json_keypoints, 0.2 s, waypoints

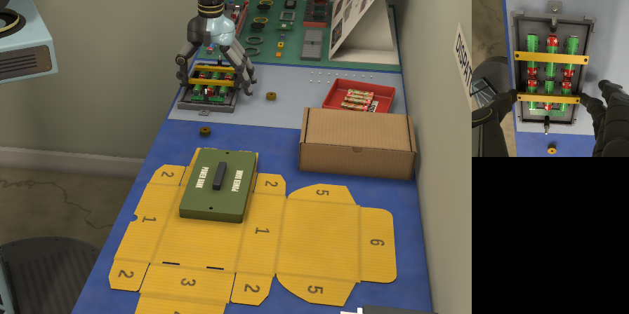R 553 -19 862, 0 0 -100, 84 -54 0, 112, tips 0 -72 176, 30 97 175, 0 64 178, -30 95 176. Base. Camera 18 -1348 1610, 34 75 -57, 91 -41 0
{"arm": {"points": [553.1, -18.5, 981.9, 497.2, 16.7, 861.9, 608.8, -54.1, 861.9], "thumb": [0.0, -71.8, 175.9], "index": [30.3, 97.2, 175.1], "middle": [0.0, 63.6, 178.2], "ring": [-30.3, 94.8, 176.0]}, "base": [0.0, 0.0, 0.000]}

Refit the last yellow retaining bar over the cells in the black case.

{"arm": {"points": [552.6, -18.4, 981.1, 495.9, 17.3, 860.9, 609.4, -54.7, 861.2], "thumb": [0.0, -74.5, 176.9], "index": [30.3, 97.8, 174.8], "middle": [0.0, 66.6, 178.1], "ring": [-30.3, 95.9, 175.4]}, "base": [0.1, 0.0, 0.000]}
